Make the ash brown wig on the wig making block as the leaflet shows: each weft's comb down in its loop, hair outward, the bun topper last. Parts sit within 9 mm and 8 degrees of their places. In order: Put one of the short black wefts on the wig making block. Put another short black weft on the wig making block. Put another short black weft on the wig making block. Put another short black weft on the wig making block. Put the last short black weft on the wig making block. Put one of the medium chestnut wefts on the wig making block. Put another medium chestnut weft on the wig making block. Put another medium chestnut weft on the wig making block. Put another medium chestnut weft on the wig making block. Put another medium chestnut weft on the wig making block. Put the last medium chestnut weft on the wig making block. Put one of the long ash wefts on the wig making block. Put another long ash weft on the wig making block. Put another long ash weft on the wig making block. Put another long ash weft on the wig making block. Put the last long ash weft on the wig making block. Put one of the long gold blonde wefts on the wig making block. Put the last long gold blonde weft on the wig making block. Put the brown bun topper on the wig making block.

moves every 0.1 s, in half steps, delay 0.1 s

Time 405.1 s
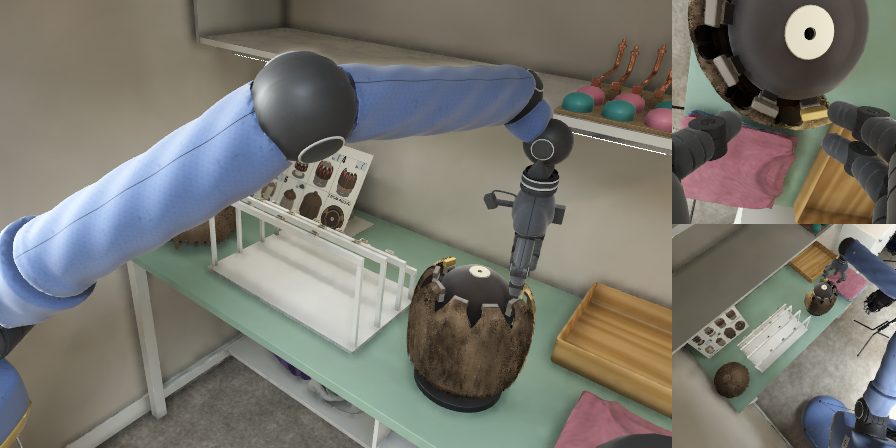C528 R592635456506600507538491592071t500452676i515546678m485546678e491541385

R431490467504484500500
R430492465506484501500
R428492465506486501500
R428490465508486499500e470500418
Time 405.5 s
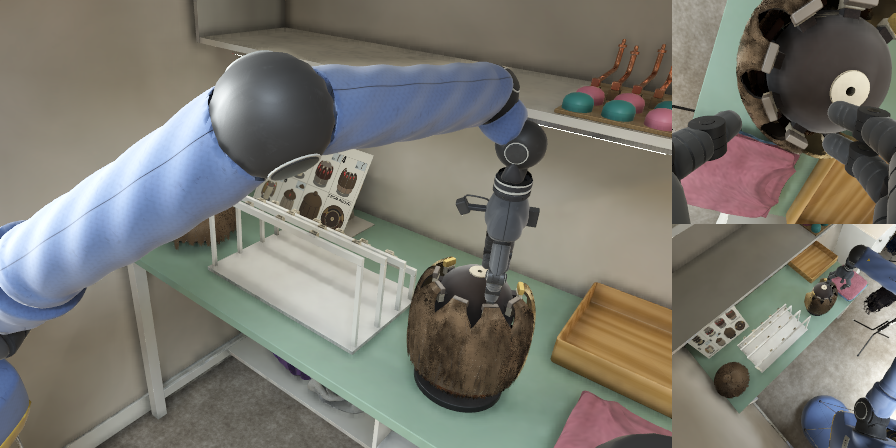C528 R577634449506599512528487595072t500452676i515546678m485546678e484540364

R431492467508486499500e471504422
R443492473508488499500
R456496478508490499500
R468498484506492499500
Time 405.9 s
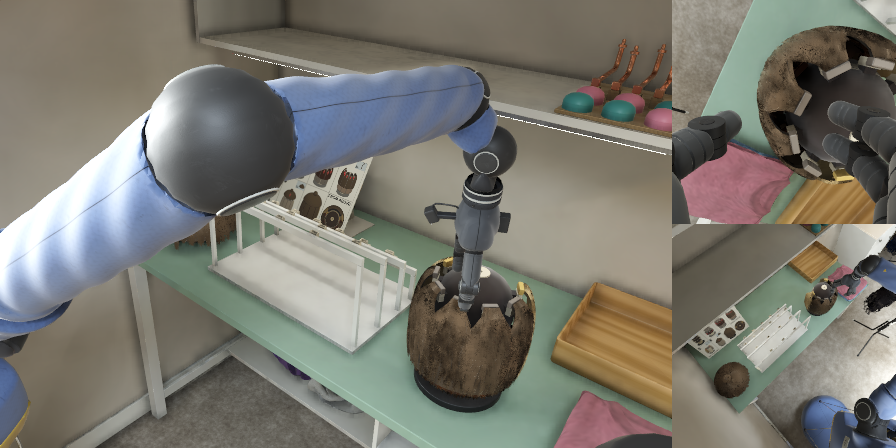C528 R564632443507598518518481596072t500452676i515546678m485546678e477541347

R479496491
hold
hold
hold
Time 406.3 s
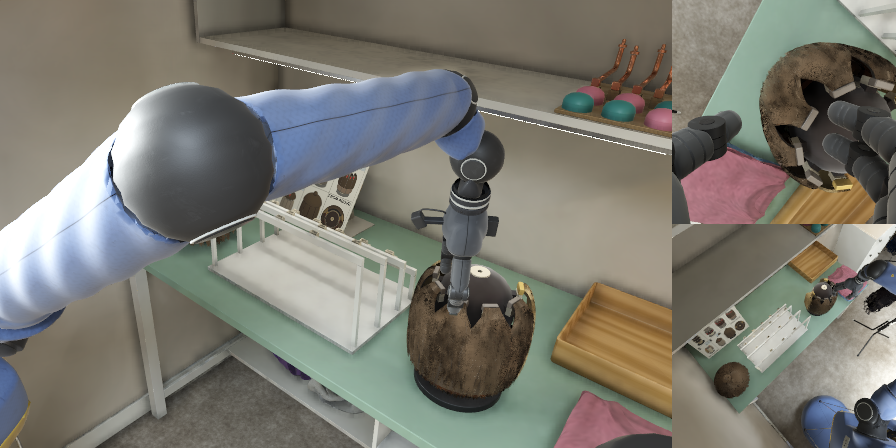C528 R560632441507598520515479597072t500452676i515546678m485546678e475541344

hold
hold
R496490500e507498507
R498476500e507482507
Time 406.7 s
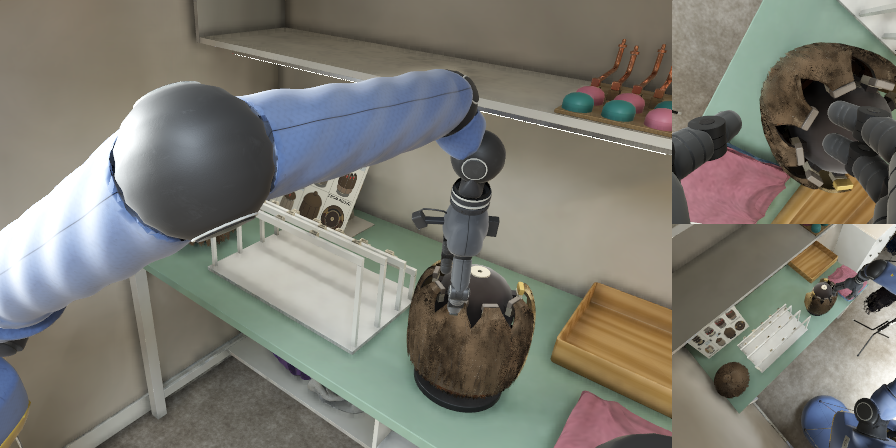C528 R561632441507598520516479597072t500452676i515546678m485546678e475541344

R498460500e507468507
R496450498e507462507
R496446498e505460507
R498450500e507462507
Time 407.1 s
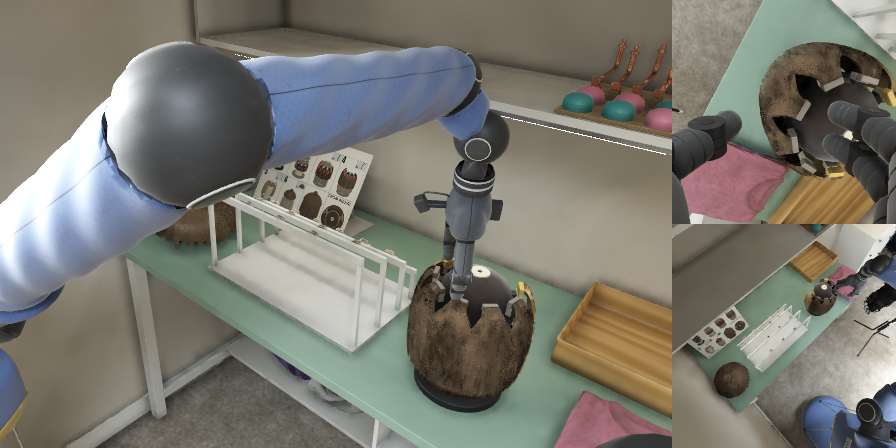C528 R560622441507598520516479597072t500452676i515546678m485546678e475532344

R498462502e511466505
R498478500e514478504
hold
hold
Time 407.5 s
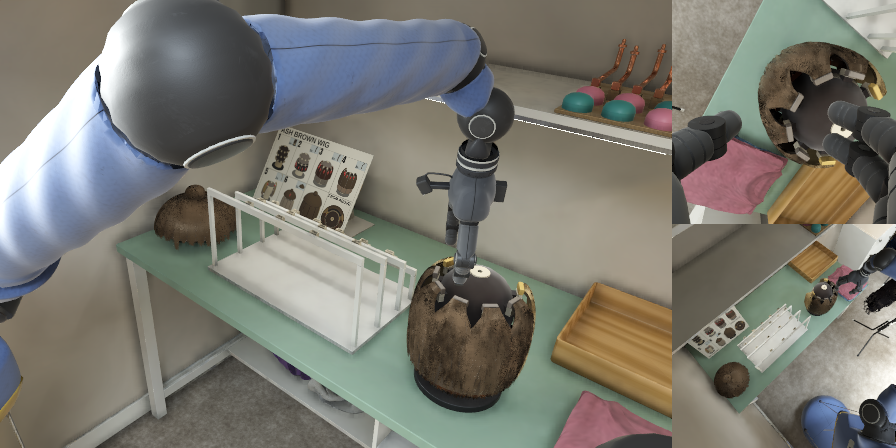C528 R561617441506598520516479597072t500452676i515546678m485546678e475526344

hold
hold
hold
B500501504
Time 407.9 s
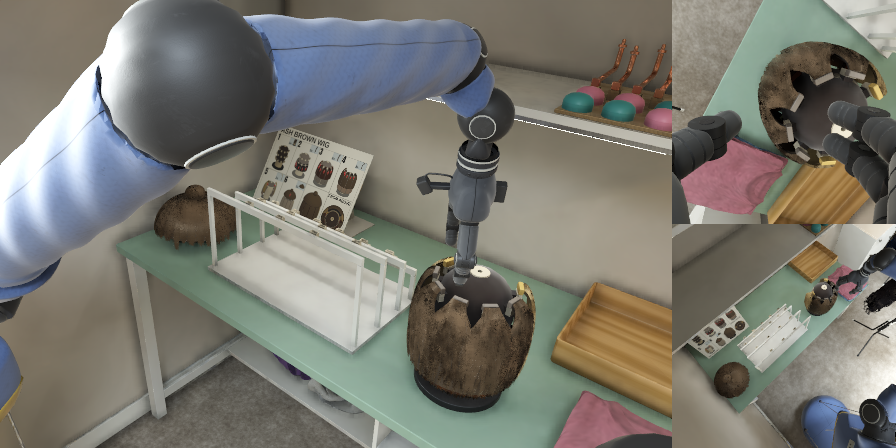C528 R561617441507598520516479597072t500452676i515546678m485546678e475526344

B499504515
B498507530
B497511544
B496514556
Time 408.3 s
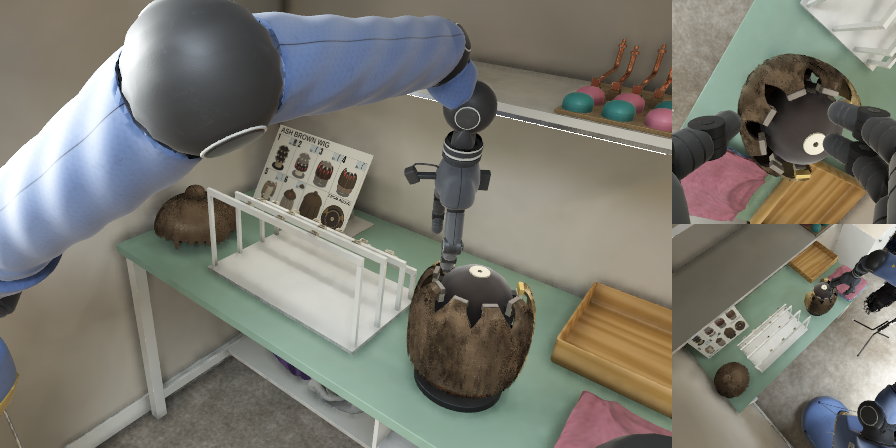C528 R553617460505598521507479597072t500452676i515546678m485546678e476526357

B496515565
B496516570
B496517570
B496516567
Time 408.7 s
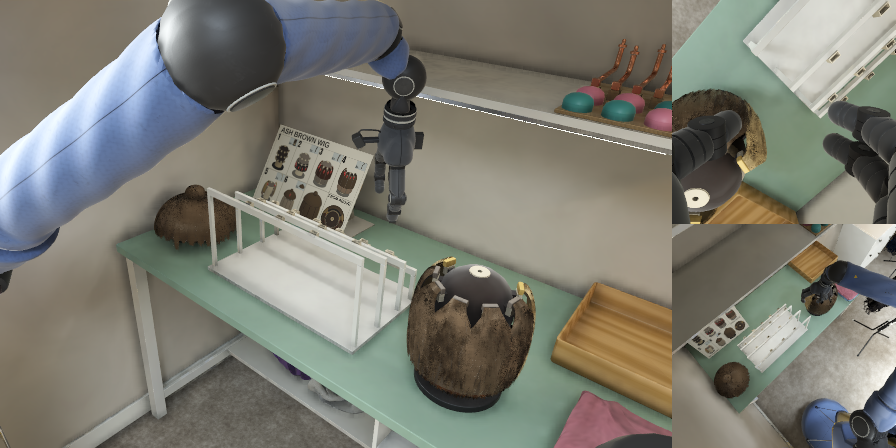C528 R527617505500598521488479597072t500452676i515546678m485546678e473526388

B496514558
B497511546
B499508532
B500504517
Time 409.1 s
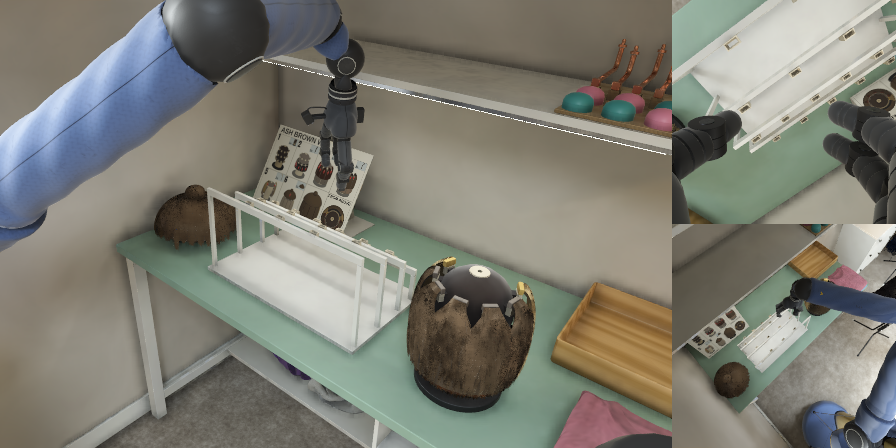C528 R504617533498598521474480594072t500452676i515546678m485546678e467526409

hold
hold
hold
hold
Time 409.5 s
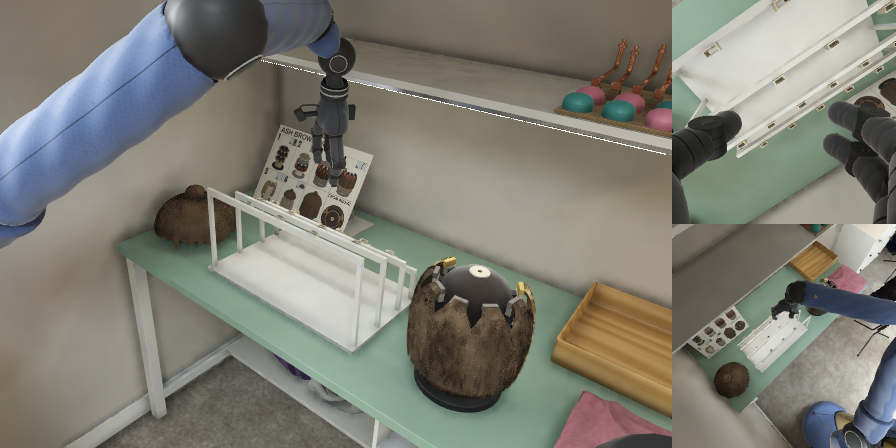C528 R502617535497598521473479594072t500452676i515546678m485546678e466526411

hold
R496496500
hold
hold
R514500488498500500500
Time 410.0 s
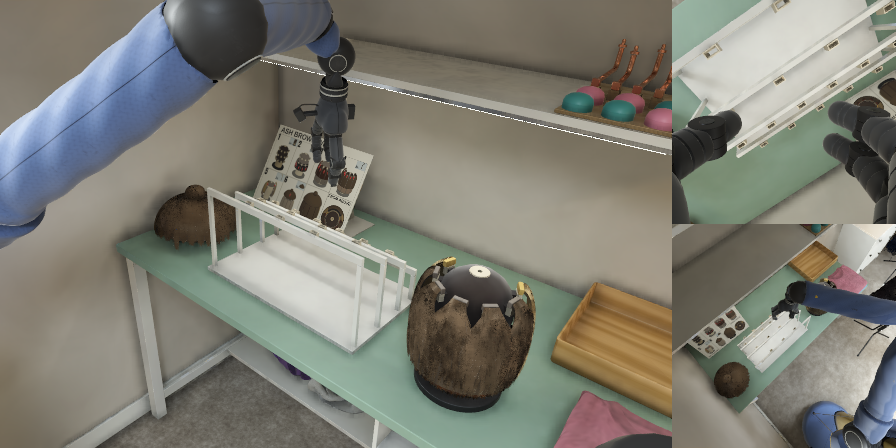C528 R502617535497598521473479594072t500452676i515546678m485546678e466526410

R529504475496502501500
R545506463494502501500
R556508455492500501500
R571510444490502501500
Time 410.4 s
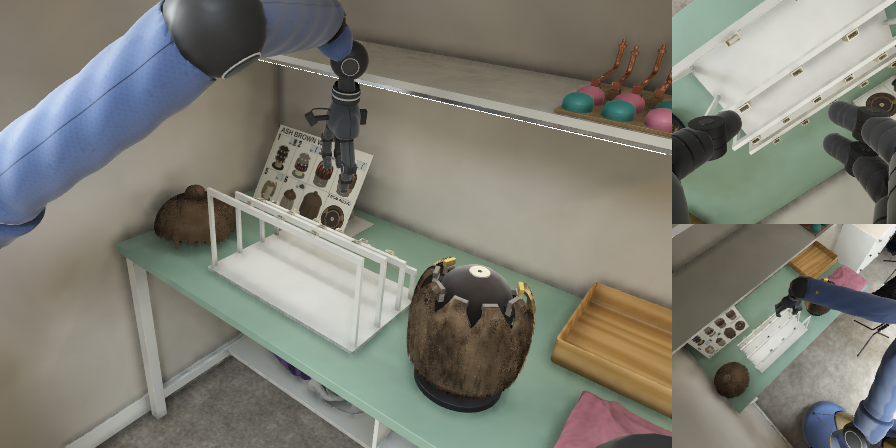C528 R512619527496599517474483595072t500452676i515546678m485546678e466525411

R580514437488504503500
R589516428488504503500
R599518419486502500500
R601516416488502501500
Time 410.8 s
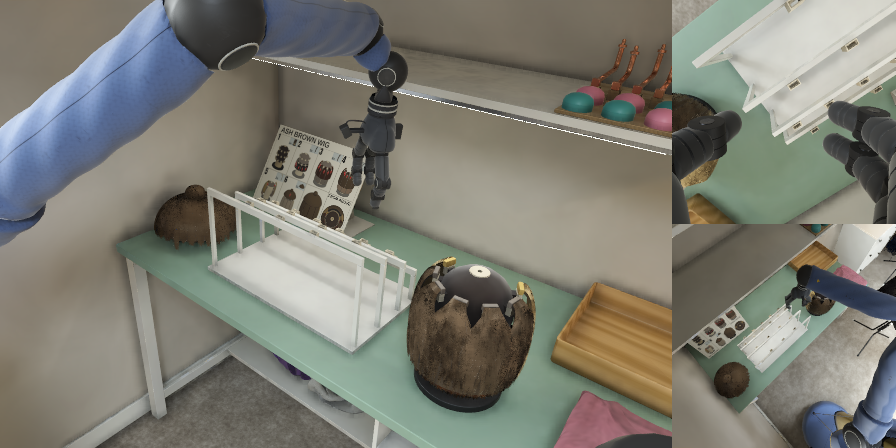C528 R532623512494600508476491597072t500452676i515546678m485546678e465523417

R599516415488502499500
R602516412490502497500e510512554
R597516413492500497500
R593518415495498495500
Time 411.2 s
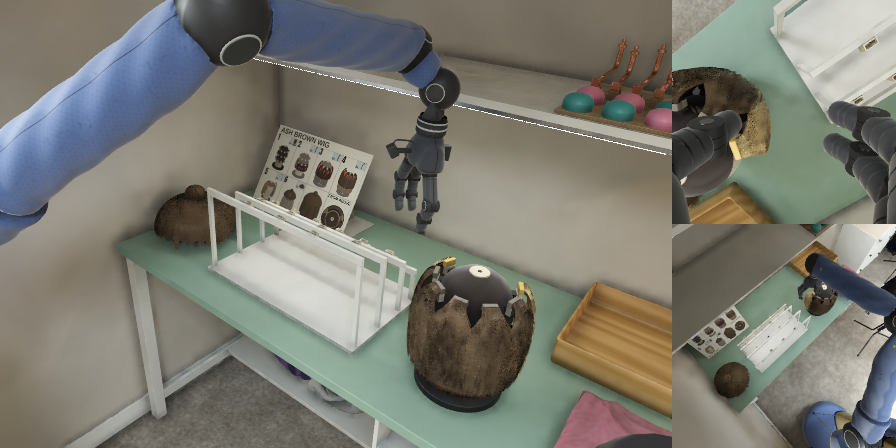C528 R554628493494600502477497597072t500452676i515546678m485546678e466525424

R589518416495498493500
R580516421497496492500
R569514430499496492500
R555512442499496494500
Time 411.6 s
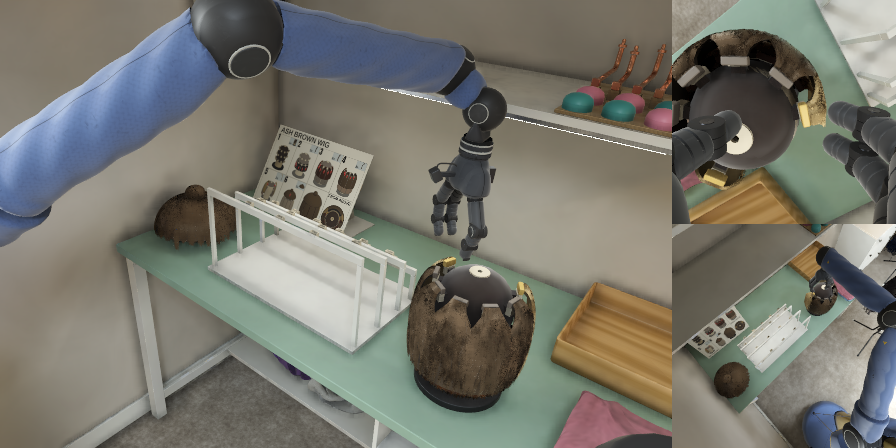C528 R572632476497600501475499597072t500452676i515546678m485546678e470530425

R544510455499496494500
R532510468
R523508477
hold
